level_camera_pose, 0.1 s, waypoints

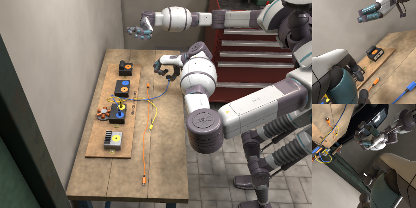R -119 739 1309, -70 -25 -67, 70 -1 -72, 11, tips 24 36 133, 26 81 135, 9 54 93. L 42 877 1130, -28 96 4, 89 27 -35, 11, tips 24 -36 133, 26 -81 135, 9 -55 93. Base. Camera 972, 1 68 73, 100 -1 0
R470685577430475433570499428011t500500500i500500500m500500500 L511719532472596504589527465011t500500500i500500500m500500500 B500500500

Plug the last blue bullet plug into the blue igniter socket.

R470684577i499501500 L513722537480597512594523474012t500501500m500501499 B501499500
